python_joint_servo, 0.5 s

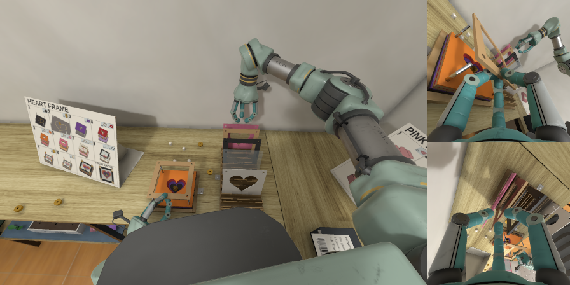R joints 83 28 -80 63 -135 119 7, 601 -220 198, -10 3 -99, -97 21 10, 22, tips 0 -19 146, 17 10 146, -17 10 147. L joints -25 24 -16 115 -48 19 -130, 364 110 91, 79 -61 4, -5 1 100, 0, tips 0 11 145, 4 -4 145, -6 -4 145. Torso joints 388. Base. Camera 101 -13 668, 63 -11 -76, -17 -98 0
right.servo_j([1.443, 0.484, -1.390, 1.101, -2.352, 2.081, 0.117])
right.gripper.move(0.022)
right.move_thumb(0.000, -0.019, 0.146)
right.move_index(0.017, 0.010, 0.146)
right.move_middle(-0.017, 0.010, 0.147)
left.servo_j([-0.442, 0.415, -0.278, 2.001, -0.835, 0.340, -2.275])
left.gripper.move(0.000)
left.move_thumb(0.000, 0.011, 0.145)
left.move_index(0.004, -0.004, 0.145)
left.move_middle(-0.006, -0.004, 0.145)
torso.move(0.388)
base.move(0.000, 0.000, 0.000)

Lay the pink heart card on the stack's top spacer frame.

right.servo_j([1.390, 0.485, -1.380, 1.103, -2.358, 2.030, 0.141])
right.gripper.move(0.013)
right.move_thumb(0.000, -0.015, 0.145)
right.move_index(0.011, 0.006, 0.144)
right.move_middle(-0.009, 0.006, 0.145)
left.servo_j([-0.440, 0.405, -0.277, 1.967, -0.838, 0.359, -2.285])
left.gripper.move(0.023)
left.move_thumb(0.000, -0.011, 0.132)
left.move_index(-0.021, 0.012, 0.122)
left.move_middle(0.020, 0.012, 0.122)
